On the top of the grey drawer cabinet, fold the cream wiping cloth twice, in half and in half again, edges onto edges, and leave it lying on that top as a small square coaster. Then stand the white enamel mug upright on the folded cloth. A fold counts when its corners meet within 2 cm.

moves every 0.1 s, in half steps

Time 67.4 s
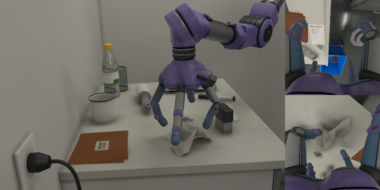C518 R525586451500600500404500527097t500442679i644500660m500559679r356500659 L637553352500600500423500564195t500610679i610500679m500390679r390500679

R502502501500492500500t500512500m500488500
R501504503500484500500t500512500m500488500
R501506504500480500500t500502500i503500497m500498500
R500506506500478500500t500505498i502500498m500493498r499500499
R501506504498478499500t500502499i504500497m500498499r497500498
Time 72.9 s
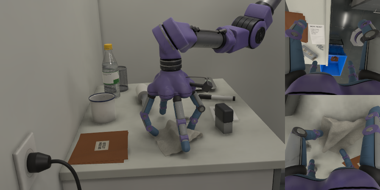C518 R517595461500600500401500483086t500446678i633500668m501552677r370500670 L637553352500600500423500564195t500610679i610500679m500390679r390500679

Rt500501501i508500494r493500495
Ri508500494r493500495
Ri505500496m499502501r495500496
R499504502t500497500i504500497m499505501r495500497
R499504502500502500500t500490501i504500496m499511502r494500496
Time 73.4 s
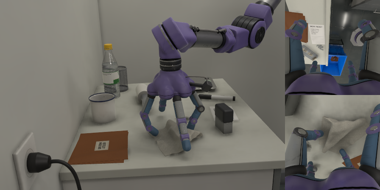C518 R517595461500600500401500483085t500448679i640500663m501552677r362500664 L637553352500600500423500564195t500610679i610500679m500390679r390500679

Rt500485500i505500496m499516501r494500495
Rt500486500m500515501r496500496
R500504500501500498500t500490500m500513501
Rt500494500i505500496m500511501r495500496
Rt500497500m500509501r495500496
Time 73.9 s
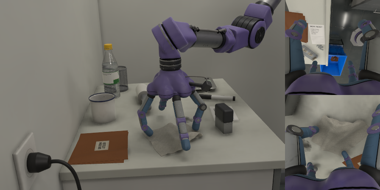C518 R517595461500600500401500484119t500429679i644500659m500568678r357500661 L637553352500600500423500564195t500610679i610500679m500390679r390500679

R502506501t500501500i502500498
Rm500498501r500500499
R502504501t500506500i496500503m500490500r502500502
Rt500510499i493500506m500483499r505500504
Rt500510499i492500506m500483498r507500506
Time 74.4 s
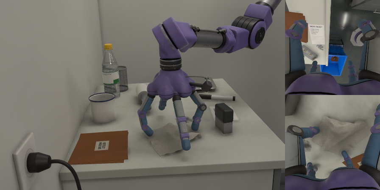C518 R517595461499600500401499484109t500435679i642500660m500563678r358500661 L637553352500600500423500564195t500610679i610500679m500390679r390500679

Rt500508499i492500506m500489499r509500507
Rt500505500i492500506m500494500r508500506
Ri492500505m500498501
Rt500502500i492500505r502500501
Ri496500503r499500499
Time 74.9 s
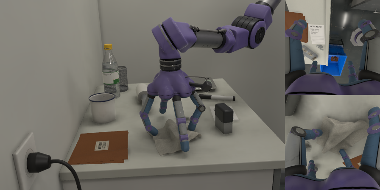C518 R517595461500600500401500484090t500443678i630500669m500552677r368500669 L637553352500600500423500564195t500610679i610500679m500390679r390500679

R500502500i502500499
Rt500500501i506500497m500501501r498500498
Rt500499501i506500496m500502501r498500498
Rt500492501i507500495m500510502r494500496
R498502499498498499500t500483501i509500493m500520502r490500492
